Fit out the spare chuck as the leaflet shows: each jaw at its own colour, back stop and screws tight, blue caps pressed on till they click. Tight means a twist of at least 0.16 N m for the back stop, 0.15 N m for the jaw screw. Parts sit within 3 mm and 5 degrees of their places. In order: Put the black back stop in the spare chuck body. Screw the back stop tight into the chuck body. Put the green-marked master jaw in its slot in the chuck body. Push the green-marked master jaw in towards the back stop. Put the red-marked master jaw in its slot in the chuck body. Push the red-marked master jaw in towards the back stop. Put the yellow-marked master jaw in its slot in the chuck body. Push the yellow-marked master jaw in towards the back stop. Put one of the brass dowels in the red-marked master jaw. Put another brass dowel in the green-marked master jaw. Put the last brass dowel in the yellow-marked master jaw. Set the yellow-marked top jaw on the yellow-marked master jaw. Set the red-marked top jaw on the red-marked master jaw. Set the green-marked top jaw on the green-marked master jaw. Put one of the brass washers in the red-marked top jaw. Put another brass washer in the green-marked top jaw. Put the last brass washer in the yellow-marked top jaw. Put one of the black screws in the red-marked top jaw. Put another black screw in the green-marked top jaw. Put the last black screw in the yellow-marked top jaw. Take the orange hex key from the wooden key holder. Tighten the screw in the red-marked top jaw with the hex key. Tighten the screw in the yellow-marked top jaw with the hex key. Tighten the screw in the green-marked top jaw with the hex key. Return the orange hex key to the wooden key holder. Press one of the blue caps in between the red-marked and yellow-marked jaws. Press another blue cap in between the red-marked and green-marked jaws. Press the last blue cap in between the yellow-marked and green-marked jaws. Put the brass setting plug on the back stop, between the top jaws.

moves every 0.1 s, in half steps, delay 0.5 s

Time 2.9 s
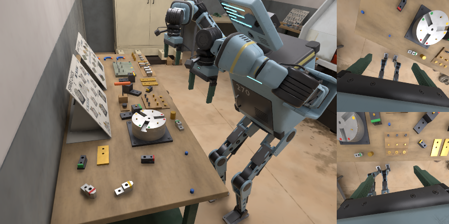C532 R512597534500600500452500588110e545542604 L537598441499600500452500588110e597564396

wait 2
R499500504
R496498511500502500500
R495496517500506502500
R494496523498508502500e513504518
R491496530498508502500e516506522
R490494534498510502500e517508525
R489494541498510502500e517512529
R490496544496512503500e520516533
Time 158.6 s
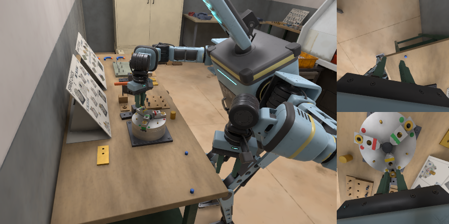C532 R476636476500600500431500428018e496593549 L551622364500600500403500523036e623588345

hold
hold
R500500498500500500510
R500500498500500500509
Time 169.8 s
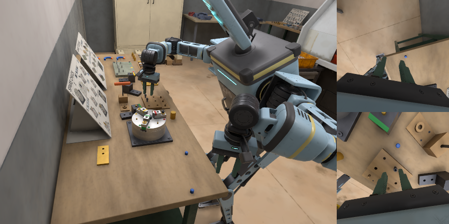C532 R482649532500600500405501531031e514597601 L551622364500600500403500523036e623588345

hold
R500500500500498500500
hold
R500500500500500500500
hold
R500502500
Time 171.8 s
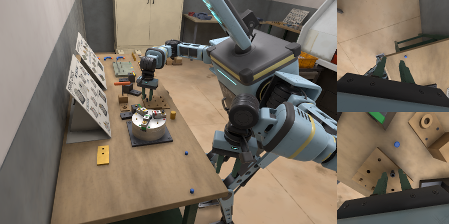C532 R481658533500600500404500528023e515600602 L551622364500600500403500523036e623588345

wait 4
R500480500e498486500
R499458496
R500434486
R501422471
R503424447
R503432422e459470438
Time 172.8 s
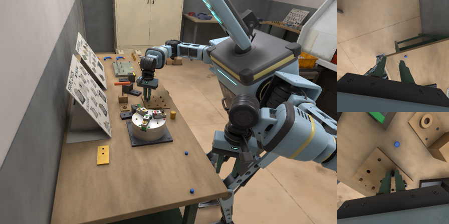C532 R481657533500600500404500528012e515600602 L551622364500600500403500523036e623588345

R503448402500498500500e454472421
R504462394
R503468392500498500500
R503468392500498500500
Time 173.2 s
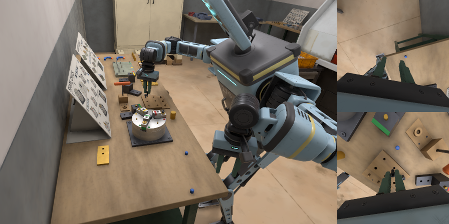C532 R481645530500600500404500528012e513595600 L551622364500600500403500523036e623588345

R503470392
R503470392500498500500e482472398
R505470391
R505468391
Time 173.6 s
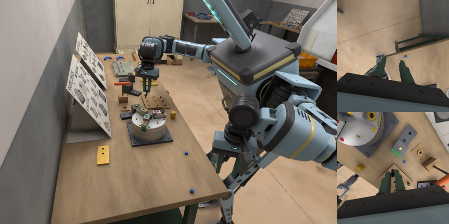C532 R482632507500600500404500527012e503590583 L551622364500600500403500523036e623588345

R503470392498498500500
R503470392
R503480392
R504494396500498502500
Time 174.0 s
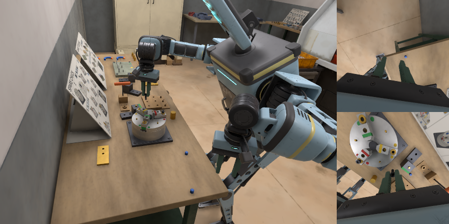C532 R482625484501600501403500526012e497586561 L551622364500600500403500523036e623588345

R503528426e520506429
R501558461e507522468 Le498502500
R498558488e499528494
R497534496
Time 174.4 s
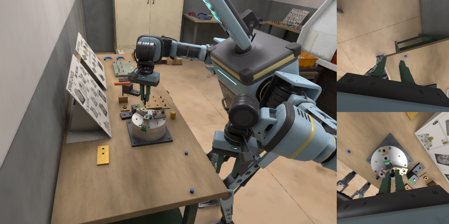C532 R483619461501600500403501525012e498581537 L551622364500600500403500523036e623588345

R500522500
R500506500
hold
hold
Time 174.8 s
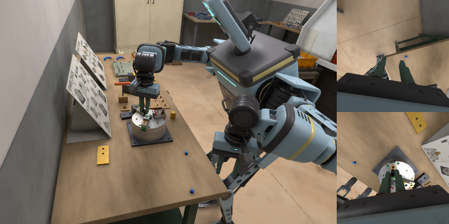C532 R484626447500600501403500524012e502583521 L551622364500600500403500523036e623589345

R500500500
hold
hold
R501512506502500500500
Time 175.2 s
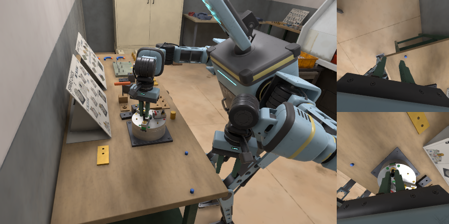C532 R483630447500600500403500524012e501585521 L551622364500600500403500523036e623588345

R504522510504500501500
R503524508504500501500
R500518502
R500518500
R500518500
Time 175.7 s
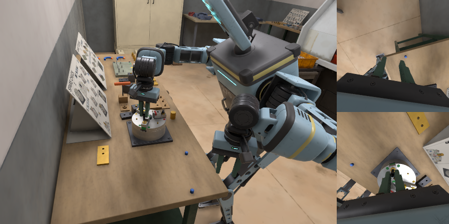C532 R483630447500600500403500524012e501585521 L551622364500600500403500523036e623588345

R500518500
R500516500
hold
hold
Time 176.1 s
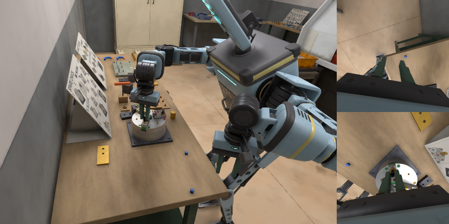C532 R484635448500600503403499524012e501587521 L551622364500600500403500523036e623588345

R500504500500500500510
hold
hold
hold
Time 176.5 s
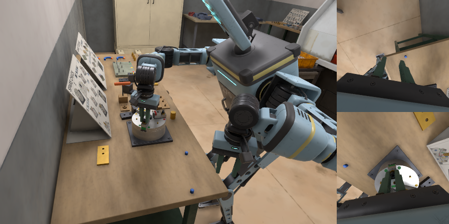C532 R484638448500600503403499524012e501589521 L551622364500600500403500523036e623588345

hold
hold
R500480500
R499462506
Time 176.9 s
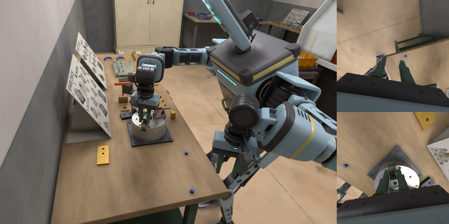C532 R484638448500600503403499524022e501590521 L551622364500600500403500523036e623588345

R498456533500496500500
R497464565e482480568
R494480590500494498500e478490593
R492498603500494498509e482500603
R490506607500494498500
R492510607500492500500
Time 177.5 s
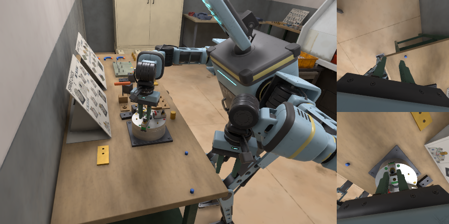C532 R484634449499600503403499524022e501588522 L551622364500600500403500523036e623588345

R493514609500492500500
R493510609500494498500
R493512609500494498500e516508601
R492512607500492498500e524506599
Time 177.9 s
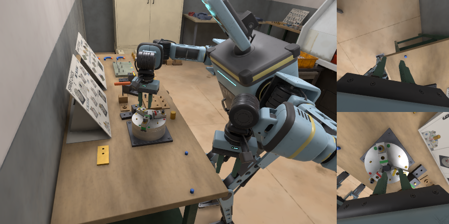C532 R482630469499600502402499519031e497585540 L551622364499600500403499523036e623588345

R492510607500492500500e531506598
R492510607500494500500e537506595
R493514609502494498500e543506592
R492512607502492498500
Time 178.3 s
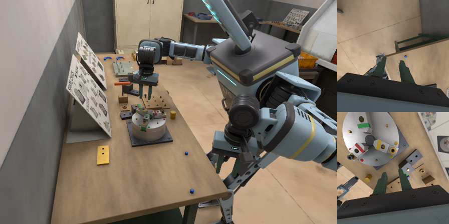C532 R481632492500600501401500514031e497588563 L551622364500600500403500523036e623588345

R492514605500494500500
R494528603500494500500
R495546586500494500500
R495564566500496500500
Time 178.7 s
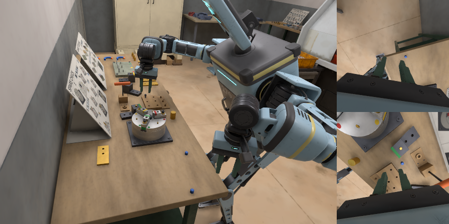C532 R480635515500600500400500509031e504590585 L551623364500600500403500523036e623588345

R496564537
R498550514
R500526502
R500508500
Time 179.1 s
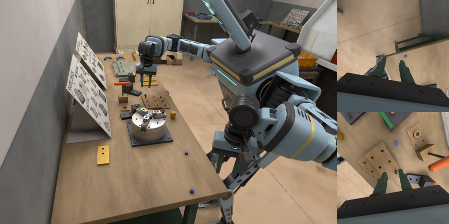C532 R478640538500600500400500504031e515592602 L551622364500600500403500523036e623588345

hold
R500500500
hold
hold
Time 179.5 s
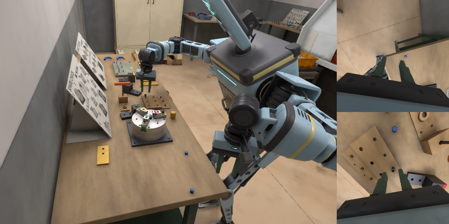C532 R478652545500600500400500503031e521596608 L551622364500600500403500523036e623588345

hold
R498514500
R498526500
R498528500
R500520500500498500500
R500510500
R500504500
hold
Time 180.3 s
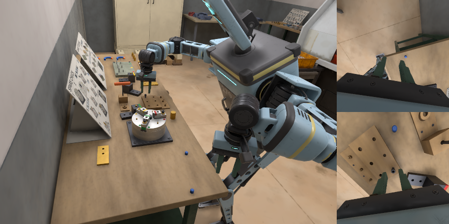C532 R478653545500600500400500503031e521597608 L551622364500600500403500523036e623588345

R500500500500500500478
hold
hold
hold
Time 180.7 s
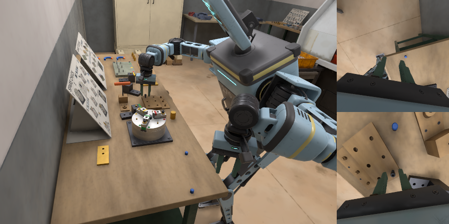C532 R478657545500600500400500502031e521599608 L551622364500600500403500523036e623588345

hold
hold
R500480500
R500458498e498480500
